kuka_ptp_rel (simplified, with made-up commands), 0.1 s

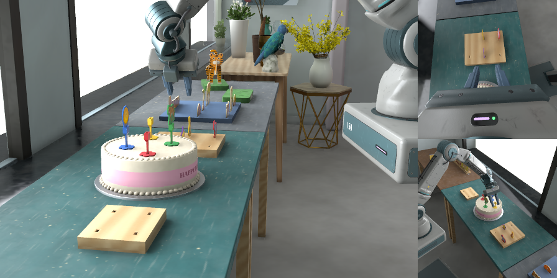R joints 0 40 -8 96 139 -57 125, 568 -187 194, -15 -61 -77, -97 23 0, 36. Torso joints 578. Camera 596 1168 429, -7 -96 -26, -100 7 0

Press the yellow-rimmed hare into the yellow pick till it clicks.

PTP_REL {A1 2.55, A2 0.56, A3 -0.15, A4 0.28, A5 -0.07, A6 2.66, A7 -1.56}
